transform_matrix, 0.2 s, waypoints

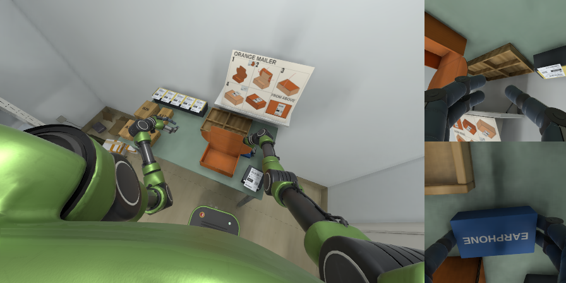R 601 -85 843, -7 0 -100, -8 -100 0, 89, tips 0 -53 145, 12 53 147, -12 53 147. L 553 391 1048, 47 -58 -67, 78 63 0, 24, tips 0 21 145, 12 -20 146, -12 -20 146. Base. Camera 100 19 1766, 49 14 -86, 27 -96 0
right matrix: 0.994 -0.079 -0.070 0.601 -0.079 -0.997 0.003 -0.085 -0.070 0.002 -0.998 0.843; gripper: 0.089; thumb: 0.000 -0.053 0.145; index: 0.012 0.053 0.147; middle: -0.012 0.053 0.147
left matrix: -0.422 0.777 0.468 0.553 0.519 0.630 -0.578 0.391 -0.743 -0.001 -0.669 1.048; gripper: 0.024; thumb: 0.000 0.021 0.145; index: 0.012 -0.020 0.146; middle: -0.012 -0.020 0.146
base: 0.000 0.000 0.000

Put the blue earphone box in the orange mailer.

right matrix: 0.994 -0.079 -0.069 0.605 -0.079 -0.997 0.005 -0.085 -0.069 0.001 -0.998 0.889; gripper: 0.074; thumb: 0.000 -0.030 0.144; index: 0.012 0.033 0.146; middle: -0.012 0.033 0.146
left matrix: -0.422 0.777 0.468 0.552 0.519 0.630 -0.578 0.391 -0.743 -0.001 -0.669 1.049; thumb: 0.000 0.022 0.146; index: 0.012 -0.021 0.147; middle: -0.012 -0.021 0.147
